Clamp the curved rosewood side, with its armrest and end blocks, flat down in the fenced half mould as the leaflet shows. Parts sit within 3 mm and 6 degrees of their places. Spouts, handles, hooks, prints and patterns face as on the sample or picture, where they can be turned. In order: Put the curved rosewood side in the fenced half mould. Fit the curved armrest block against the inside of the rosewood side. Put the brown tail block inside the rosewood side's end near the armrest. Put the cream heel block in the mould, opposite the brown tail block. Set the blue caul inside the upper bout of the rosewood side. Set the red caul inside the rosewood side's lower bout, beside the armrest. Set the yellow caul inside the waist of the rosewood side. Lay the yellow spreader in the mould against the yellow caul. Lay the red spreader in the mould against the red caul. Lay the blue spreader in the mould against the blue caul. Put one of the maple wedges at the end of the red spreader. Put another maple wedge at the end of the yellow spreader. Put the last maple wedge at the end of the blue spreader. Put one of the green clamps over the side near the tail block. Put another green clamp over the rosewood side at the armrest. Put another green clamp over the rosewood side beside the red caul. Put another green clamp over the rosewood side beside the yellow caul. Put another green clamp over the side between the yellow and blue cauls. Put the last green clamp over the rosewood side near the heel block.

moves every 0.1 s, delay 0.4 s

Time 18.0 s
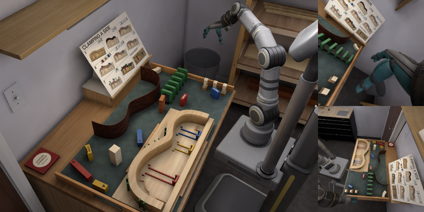C544 R570697582500600500421500561080t513490603i518589604m503590605e612663494

hold
R500497501
R500491501e500491500
R500481501e500482500
R500472500e500474500
R500467500e500472501
R499468500e500472501
R499471501e500472501
R499476501e500472500
R500483501e500476499
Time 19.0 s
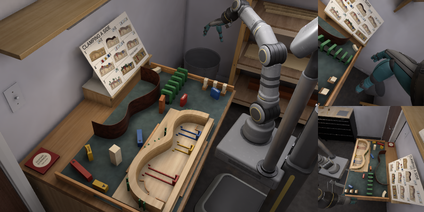C544 R570690582500600500421500561080t513490603i518589604m503590605e612657494

hold
hold
hold
hold
R500495500t500505501i500495501m500494500
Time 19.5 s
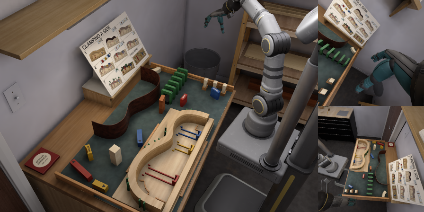C544 R570680582500600500421500561080t513490603i518589604m503590605e612646494

R499491500t500511501i500489501m500489500
R493486500t500511501i500487501m500488500
R485485499500501501500t500512500i500489500m500488500
R472491497501502501500t500511500i500489500m500488500
R461499495501503501500t500512500i500489500m500488500
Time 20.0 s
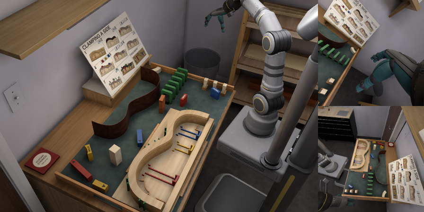C544 R570678582500600500421500561077t513494604i518583605m503584605e612646494

R450510493502504502500t500512500i500489500m500488500
R442518491502504502500t500511500i500488500m500488500
R438525489502504503500t500510500i500489500m500489500
R437528486502504503500t500509500i500494500m500495500
R438530484502505503500t500503500i500496500m500496500
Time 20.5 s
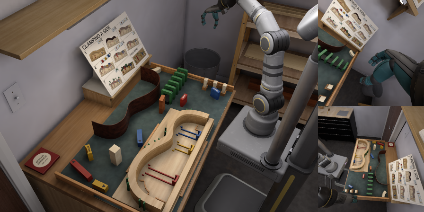C544 R558676580499600501423498563041t513512605i518565606m503566605e609646495

R439530482503505503500t500501500m500499500
R440530479503505503500t501507498i500494498m500496499
R441531477503505503500t500502500i500500499m500499500
R442532475503505503500i500501500
R444532473503505503500
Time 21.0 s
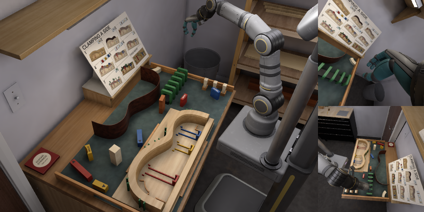C544 R533687575495600504427494568021t513522605i518555606m503556605e604648495

R445533470503506503500
R447533467503506503500
R449534464503506503500
R452534462503505503500
R455534460503505503500
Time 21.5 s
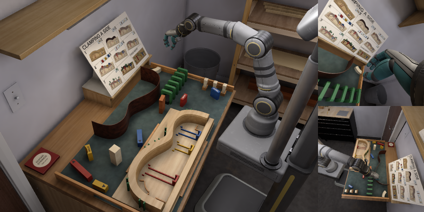C544 R509700565493599509433489573018t513524605i518555605m503554605e594650495

R457534457503506503500
R459534454503506503500
R462534452503506503500
R466533452503506503500
R471531454503505503500
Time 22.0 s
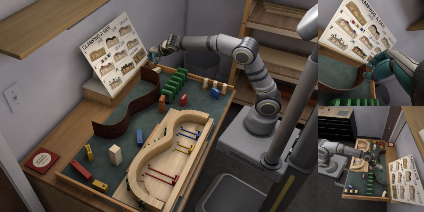C544 R489714549490599514439483578018t513524605i518555605m503554605e581656490

R477526460503504502500
R483521466502503502500
R489514477501503501500
R493509485
R497505493
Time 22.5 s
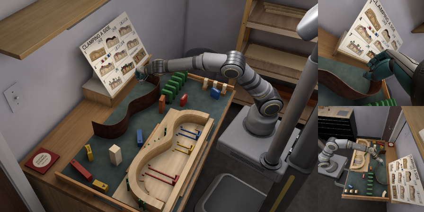C544 R475728530488597519446478581018t513524605i518555605m503554605e569665479

R499502497
R500501499
hold
hold
hold
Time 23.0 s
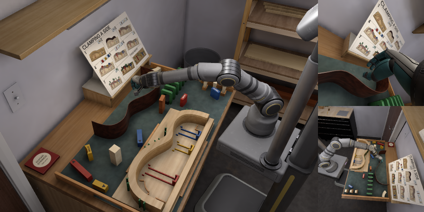C544 R472732523487597520449476582018t513524605i518555605m503554605e566669475

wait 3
R501499502
hold
hold
R502502503
R504506504501500500500
R506514506
R507522507
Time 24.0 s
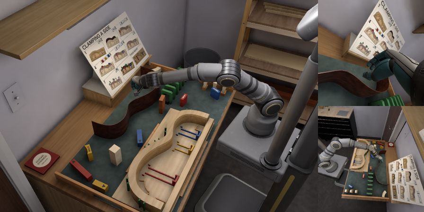C544 R472732523487597520449476582018t513524605i518555605m503554605e566669475

R507532507500501501500
R506538506
R504539504
R502534502
R501526501
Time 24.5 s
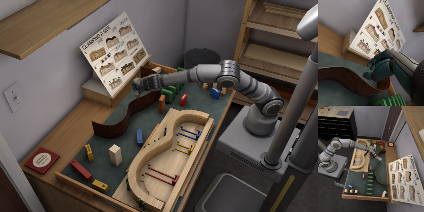C544 R474738525487597521449476582018t513524605i518555605m503554605e565670474

R501517500
R501509501
hold
hold
hold
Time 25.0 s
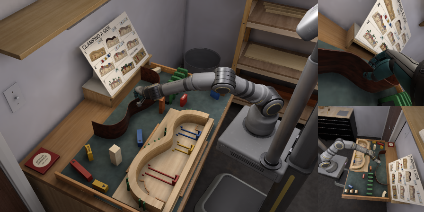C544 R474752526487597521449475583018t513524605i518555605m503554605e561676471

R501500501t500506500i500495500m500495500
hold
Rt500506500i500495500m500494500
Rt500506500i500494500m500494500
Rt500505500i500494500m500494500
Rt500505500i500494500m500494500
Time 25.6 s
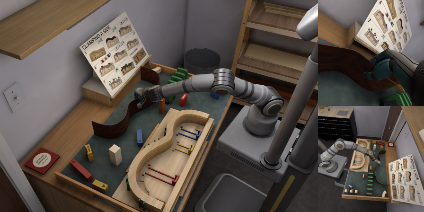C544 R475753526487597521450475583011t513527605i518551606m503551606e561676471

Rt500502499i500497499m500499499
Rt501510496i499494497m500497498
R500500501t502518492i499490495m500495496
Rt502521490i499488494m501493496
hold
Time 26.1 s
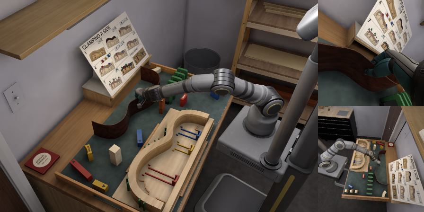C544 R475753526487597521449475583000t513532605i518545606m503545606e561676471

Ri499487494m501492496
R501498501
R501494501
R501489501
R501478501
R500467501
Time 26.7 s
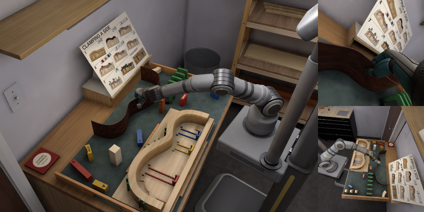C544 R474753526487597521450475583000t513535604i519544605m504545605e561677471

R500454501
R500446500
R501446500
R501452501
R501464501
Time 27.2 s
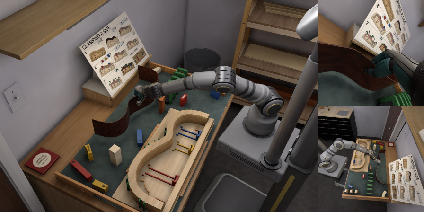C544 R474746526487597521450475583000t513535604i519544605m504545605e564672473

R501475501t504518492
R501486501
R501494501
hold
hold
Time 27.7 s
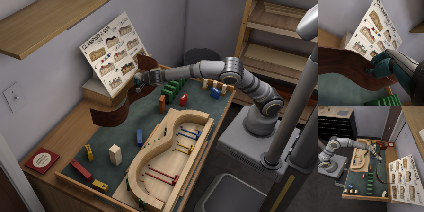C544 R474727526487597521449475583000t512535603i520544605m505546606e569665475

hold
B499498499
B498493498
B497490498
Rt505518492m499490495
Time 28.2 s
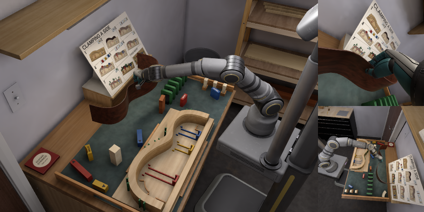C544 R474724526487597521449475583000t512535603i520544605m505546606e569665475

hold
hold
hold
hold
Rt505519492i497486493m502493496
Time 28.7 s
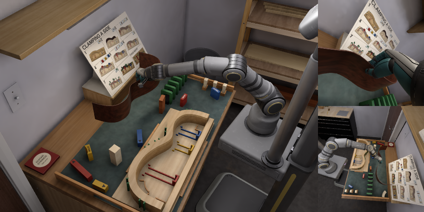C544 R478724529487597521450475583000t512535604i520544605m503545606e572665477

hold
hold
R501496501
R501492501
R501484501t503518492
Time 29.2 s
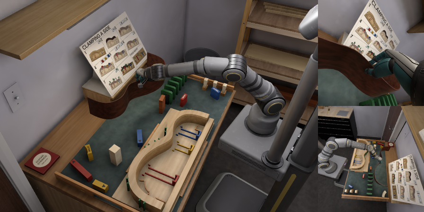C544 R477725528487597521450475583000t514535604i518545605m502544605e572665477

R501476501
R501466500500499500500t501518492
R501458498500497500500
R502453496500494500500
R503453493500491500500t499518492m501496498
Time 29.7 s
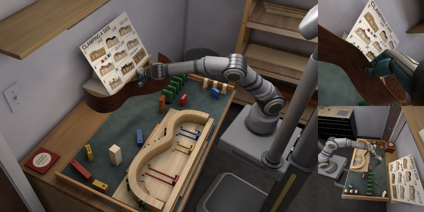C544 R477722528487597521450475583000t515535604i515546605m503542604e573664478

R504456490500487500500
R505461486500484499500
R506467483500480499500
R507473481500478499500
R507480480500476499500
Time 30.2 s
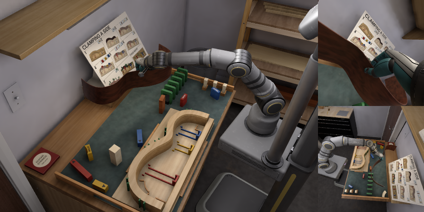C544 R477705526486597520444475579000t515535604i515546605m503542604e578659480

R508485480500475499500t498518492i501484493
R508490479500475499500
R509493479500475499500
R509496479500475499500
R510498479500475499500
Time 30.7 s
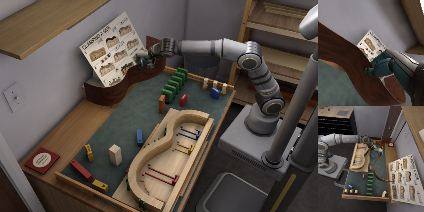C544 R480693519482597515423477560000t515535604i515546605m503542604e588652483

R510501479500475499500
R510502479500475499500
R510503479500475499500
R510504479500475499500
R510504479500475499500
